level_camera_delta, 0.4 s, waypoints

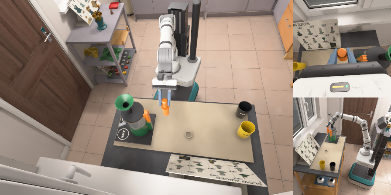R -31 749 444, -10 75 -65, -99 0 16, 29. Camera 1153, -13 83 54, 99 16 0

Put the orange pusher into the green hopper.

R384416525500517500471
